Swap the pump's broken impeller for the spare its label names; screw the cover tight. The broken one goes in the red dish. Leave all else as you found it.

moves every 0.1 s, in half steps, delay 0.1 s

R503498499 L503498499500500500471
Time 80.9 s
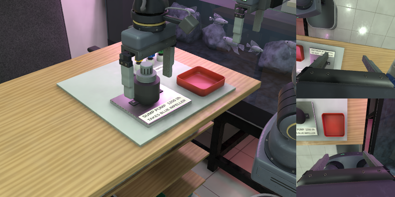C533 R570589470500600500567500574110e644523493 L499588395500600500433500426110e573523371

L502500505500514500500
L502500514500536500500
L503502532500562500500
L504506550500586500500
L503508567500602500500
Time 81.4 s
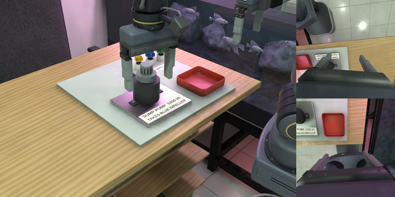C533 R570589469500600500567500574110e644523493 L499588400500600500411500454083e572523371

L502508578502604501500
L502510587502606501500
L502510589500606500500
L502510587500604500500
L503510585502602501500
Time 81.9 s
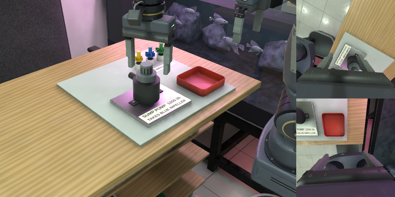C533 R570589470500600500567500574110e644523493 L499591423501600500413501549081e562524376

L503510585502604501500
L501510584502604501500
L502510578502604501500
R502500501 L502508564502602501500
L503506547500604500500
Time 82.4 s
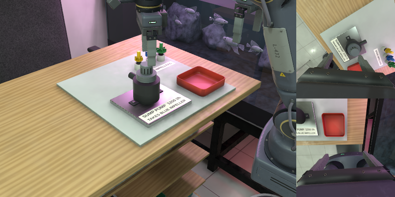C533 R570589470500600500567500574110e644523493 L498594443501600500484500599081e550527385

L504502530500606500500
L502500516502592501500
L502500510502570501500
L502500505502542501500
L502498501500516500500
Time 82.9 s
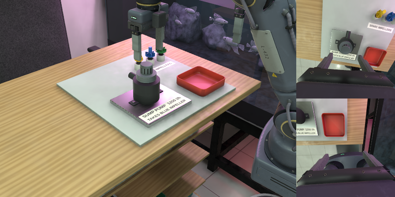C533 R570589470500600500567500574110e644523493 L499595452500600500568500574081e545530389

hold
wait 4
L504498500
hold
hold
hold
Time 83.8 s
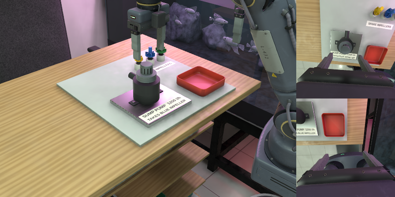C533 R570589470500600500567500574110e644523493 L499595452501600500570500571081e544530389

L497508503
L493522506
L494548504
L499568502
L500568500
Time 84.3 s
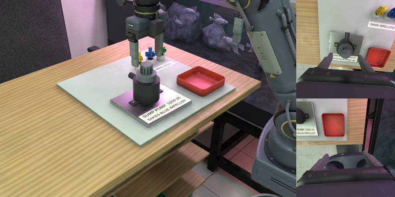C533 R570589470500600500567500574110e644523493 L497601453501600500570500571081e542531390

L501552498501502503460
L503532499501502503460
L504518500500500500460
hold
L502502501500500500460
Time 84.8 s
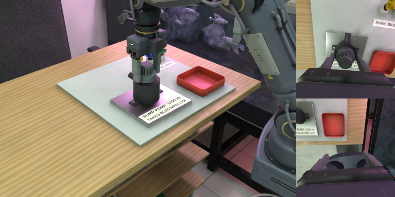C533 R570589470500600500567500574110e644523493 L497614453500600500571500571061e540532391

L502498501500500500460
L502498501500500500490
L502498501502500501490
L502498501502500501490
L502498501500500500500
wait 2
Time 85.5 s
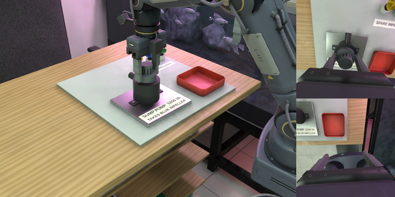C533 R570589470500600500567500574110e644523493 L497614452500600500570500571058e540533391

hold
L502498501500484500500
L502498501500466500500
L502498501500444500500
L502498501500426500500
L502498501500406500500
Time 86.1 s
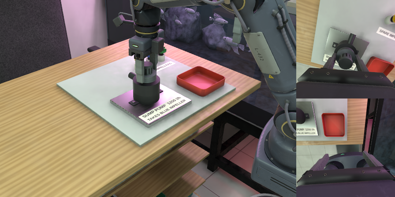C533 R570589470500600500567500574110e644523493 L497614453500600500553500585058e540532391

L502498501500396500500
L501498498500394500500
L501498498500392500500
L501498498500392500500
L501498498500392500500
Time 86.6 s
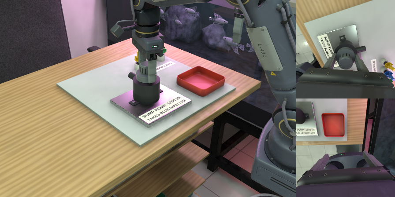C533 R570589470500600500567500574110e644523493 L497614453500600500452500588058e543531394

L502498496500392500500
L502498496500392500500
L502498496500392500500
L504498495500394500500
L504498495500392500500
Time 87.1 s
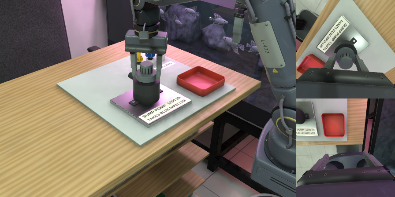C533 R570589470500600500567500574110e644523493 L497614453500600500401500515058e545529396

L504498495498392499500
L504498495498390499500
L506498496498390499500
L506498496498392499500
L506498496498394499500
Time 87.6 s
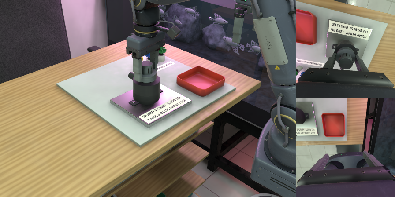C533 R570589470500600500567500574110e644523493 L497614453500600501443500418058e548528399

L508498497498394499500
L508498497499394497500
L507498499499392497500
L507498499500392500500
L507498499500394500500
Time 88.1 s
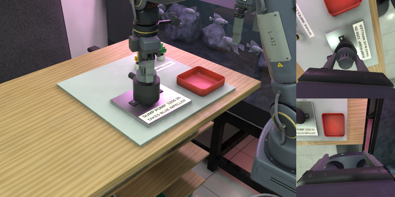C533 R570589470500600500567500574110e644523493 L497614453500600500531500405058e550527402

L507498499501394498500
L506498501501394498500
L506498501500394500500
L506498501500394500500
L505498502500392500500
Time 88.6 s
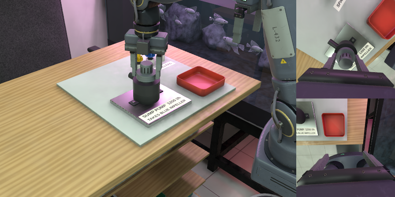C533 R570589470500600500567500574110e644523493 L497614452500600500599500486058e554526406

L504498502500394500500
L504498502500396500500
L504498502500410500500
L504498502500428500510e519500531
L502498501500460500509
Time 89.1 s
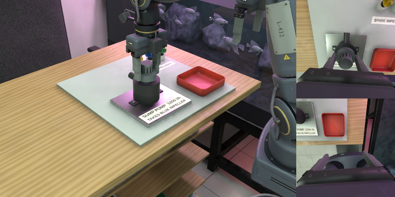C533 R570589470500600500567500574110e644523493 L497613452500600500571500570058e557525411

L502498501500486500500
hold
hold
L503498499500502500500
hold
hold
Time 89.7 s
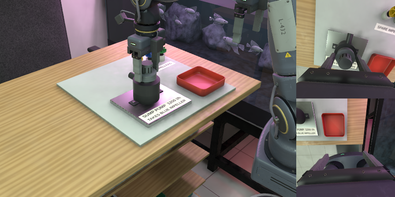C533 R570589470500600500567500574110e644523493 L497613453500600500562500578067e559525414

L503500499500534500500e508502512
L503500499500568500500
L503498499500590500500
L501498498500602500500
L501498498500606500500
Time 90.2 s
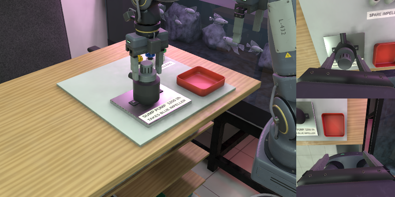C533 R570589470500600500567500574110e644523493 L497614453500600500585500553067e559526413

L501498498500608500500
L501498498500606500500
L503498499500606500500
L502498501500610500500
L503498499500608500500
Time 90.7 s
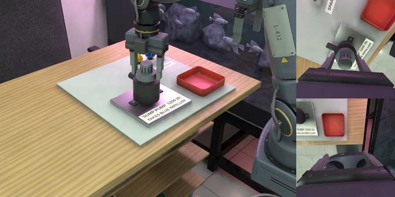C533 R570589470500600500567500574110e644523493 L497613453500600500585500447067e555526407

L503498499500608500500
L503498499501606498500
L502500501500608500500
L500500500500610500500
L503498499500608500500
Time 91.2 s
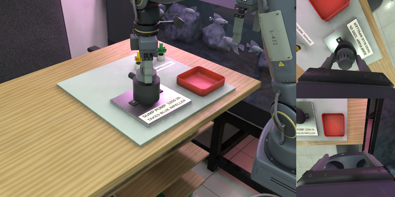C533 R570589470500600500567500574110e644523493 L497613453500600500511500401067e551527403

L503498499500606500500
L503498499500606500500
L503498499500610500500
L503498499500610500500
L503498499500606500500
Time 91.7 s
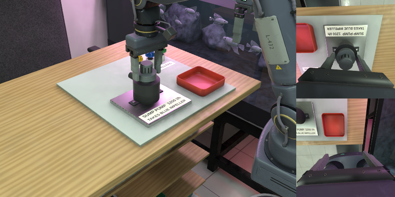C533 R570589470500600500567500574110e644523493 L497613453500600500414500448067e548528399

L500498500500606500500
L500498500500606500500
L503500499500606500500
L503498499502610501500
L503498499502610501500
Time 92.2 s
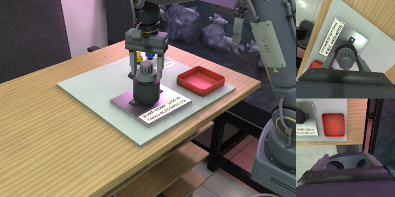C533 R570589470500600500567500574110e644523493 L497613453500600500410500544067e545529397

L502498501500606500500
L502500501500606500500
L503500499500608500500
L503498499500610500500
L503498499500608500500
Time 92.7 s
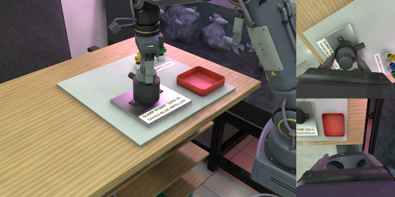C533 R570589470500600500567500574110e644523493 L497613453500600500491500600067e543531394

L502498501502594501500
L503498499502580501460
L503498499500556500460
L503498499500532500460
L502498501500512500460
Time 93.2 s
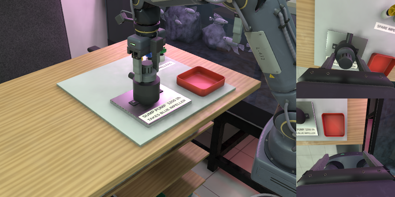C533 R570589470500600500567500574110e644523493 L497613453500600500566500575059e541532392

L502498501500504500490
L502498501500500500490
L502498501500500500490
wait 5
L502498501500472500500
L502498501500442500500
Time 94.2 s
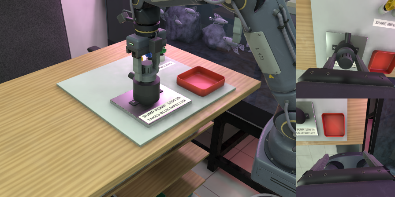C533 R570589470500600500567500574110e644523493 L497613452500600500571500571058e541532391

L502498501499418502500
L502498501499402502500
L502498501500394500500
L501498498499396502500
L501498498499396502500
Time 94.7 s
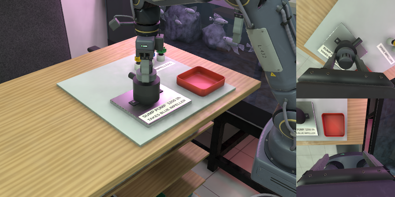C533 R570589470500600500567500574110e644523493 L497613453500600500511500599058e543531393

L501498498500394500500
L501498498500396500500
L502498496498396499500
L502498496498394499500
L502498496500396500500
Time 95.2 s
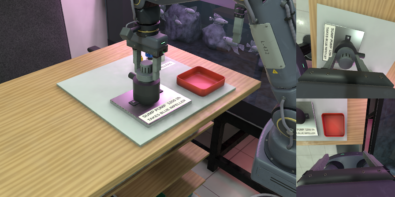C533 R570589470500600500567500574110e644523493 L497613453500600500418500557058e545529396

L503498497498396499500
L504498495498394499500
L504498495500396500500
L504498495498398499500
L506498496498394499500
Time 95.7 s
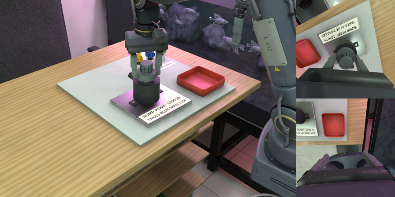C533 R570589470500600500567500574110e644523493 L497613453500600500407500464058e547528398

L506498496500396500500
L506498496501396498500
L506498496501396498500
L508498497501396498500
L508498497501394498500
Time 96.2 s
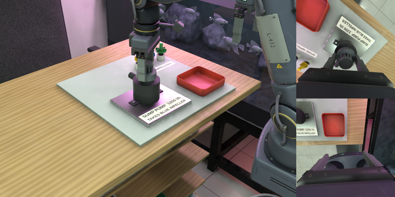C533 R570589470500600500567500574110e644523493 L497613453499600500478500402058e550527401

L507498499501394498500
L507498499501398498500e512496521
L507498499501396498500
L506496501501398498500
L506496501500398500500
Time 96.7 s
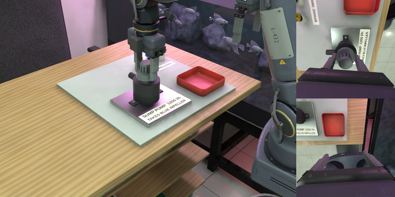C533 R570589470500600500567500574110e644523493 L497613452500600500570500428058e553526405

L506496501500396500500
L506494501502394501500
L505494502502396501500
L504494502500396500500
L504492502500400500500
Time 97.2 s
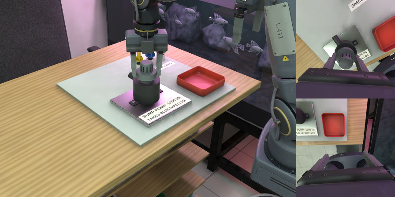C533 R570589470500600500567500574110e644523493 L497613452500600500600500509058e557525410

L504492502500412500500
L502492501500432500500e522500534
L502492501500462500500e520502529
L502496501499488502500
hold
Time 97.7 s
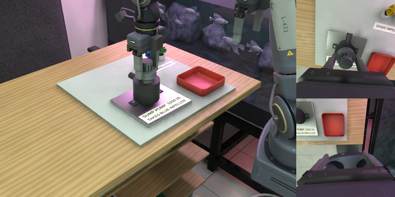C533 R570589470500600500567500574110e644523493 L497612453500600500564500577058e561525417

L503498499500500500500
hold
R501500498500500500460 L502496501
R491502496501498503460 L503484499e506498505
R475504493504496506460 L501470498e514498508
R447508487506494507500 L496462485e515496505
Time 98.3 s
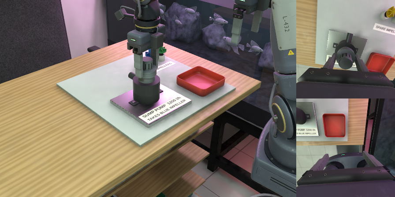C533 R568590469499600501566500575106e643523493 L497609453500600500562500578058e562525418

R423514481507492510460 L489462466e510496498
R405518477507492510460 L475472438e498494479
R401520475507492510461 L465488412e484496467
R397520475506492511500 L461496397
R397520475508492512500 L461498397
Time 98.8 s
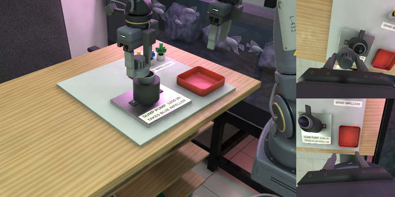C533 R545594464491599506561501579053e625526489 L491603437500600500563500578058e563524414

R399518476508492512500 L462498399
R399518476506492511500 L462498408
R399518476506492511500 L472498426
R399520476508492510500 L483498451
R404518479508492512500 L492496474
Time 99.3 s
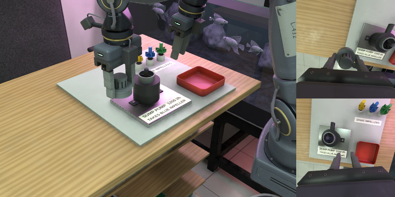C533 R519599458482598510555501583032e603536480 L482603415500600500563500578058e557524405

R412516480508492512500 L497498488
R434508486506492511500 L502498496
R456504491506492511500
R477500496507492510500
R490500498506494507500
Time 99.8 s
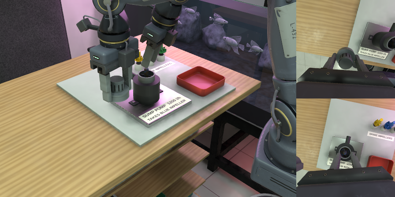C533 R497603453471595516548500588032e589549470 L480603411500600500563500578058e556525405

hold
R502498501
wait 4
R506496501
hold
hold
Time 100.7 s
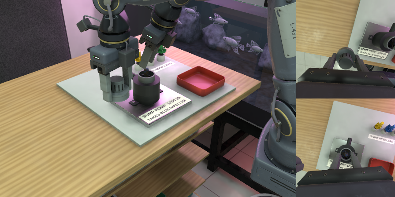C533 R497603453469594517546500589032e589549469 L480603411500600500563500578058e556525405

hold
R502508501
R502518501
R501526503
R502526501500500500468
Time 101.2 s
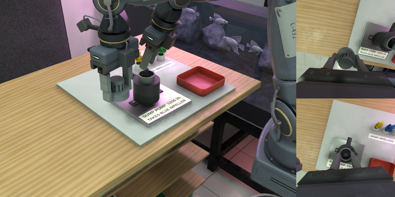C533 R497605453469594517546500589032e589549470 L480603411500600500563500578058e556525405

R502520501
R503510499
hold
R504500500
hold
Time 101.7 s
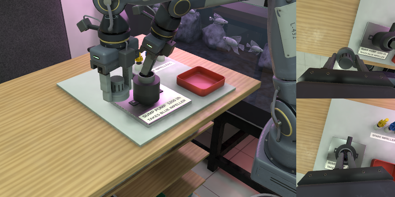C533 R496610453469594517547500588012e588549470 L480603411500600500563500578058e556525405

hold
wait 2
R502488501
R502472501
R503446499
R506428501
